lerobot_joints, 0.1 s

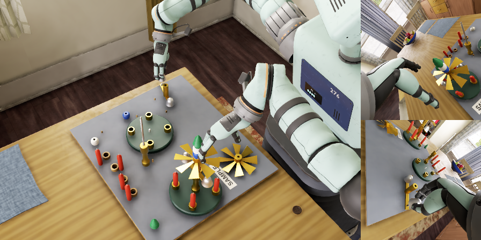R joints -30 81 32 109 128 -63 -31, 376 -461 71, 0 0 -100, 72 69 0, 14, tips 13 25 104, 20 50 105, 5 54 106. L joints 117 48 -70 117 115 -116 134, 467 15 273, 0 0 -100, -100 0 0, 81, tips 13 10 103, 18 -89 104, 3 -90 105. Torso joints 162. Camera 827 470 1049, -32 -56 -76, -87 49 0
{"right_j1.pos": -29.8, "right_j2.pos": 81.3, "right_j3.pos": 32.0, "right_j4.pos": 109.4, "right_j5.pos": 128.1, "right_j6.pos": -63.2, "right_j7.pos": -30.6, "right_grip.pos": 18, "right_thumb_x.pos": 13.1, "right_thumb_y.pos": 24.9, "right_thumb_z.pos": 103.9, "right_index_x.pos": 19.5, "right_index_y.pos": 50.1, "right_index_z.pos": 104.7, "right_middle_x.pos": 5.2, "right_middle_y.pos": 53.6, "right_middle_z.pos": 106.0, "left_j1.pos": 117.0, "left_j2.pos": 47.7, "left_j3.pos": -69.8, "left_j4.pos": 117.5, "left_j5.pos": 114.5, "left_j6.pos": -116.5, "left_j7.pos": 133.6, "left_grip.pos": 100, "left_thumb_x.pos": 12.7, "left_thumb_y.pos": 10.3, "left_thumb_z.pos": 103.3, "left_index_x.pos": 17.8, "left_index_y.pos": -89.1, "left_index_z.pos": 104.3, "left_middle_x.pos": 3.4, "left_middle_y.pos": -89.5, "left_middle_z.pos": 105.2, "t1.pos": 161.6}

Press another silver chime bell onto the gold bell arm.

{"right_j1.pos": -29.5, "right_j2.pos": 80.9, "right_j3.pos": 29.7, "right_j4.pos": 109.7, "right_j5.pos": 124.5, "right_j6.pos": -59.4, "right_j7.pos": -28.6, "right_grip.pos": 0, "right_thumb_x.pos": 13.6, "right_thumb_y.pos": 41.4, "right_thumb_z.pos": 97.9, "right_index_x.pos": 18.5, "right_index_y.pos": 43.6, "right_index_z.pos": 102.2, "right_middle_x.pos": 4.3, "right_middle_y.pos": 40.1, "right_middle_z.pos": 99.5, "left_j1.pos": 116.9, "left_j2.pos": 47.8, "left_j3.pos": -69.8, "left_j4.pos": 117.5, "left_j5.pos": 114.5, "left_j6.pos": -116.5, "left_j7.pos": 133.5, "left_grip.pos": 100, "left_thumb_x.pos": 12.7, "left_thumb_y.pos": 10.3, "left_thumb_z.pos": 103.3, "left_index_x.pos": 17.8, "left_index_y.pos": -89.1, "left_index_z.pos": 104.3, "left_middle_x.pos": 3.4, "left_middle_y.pos": -89.5, "left_middle_z.pos": 105.2, "t1.pos": 161.6}
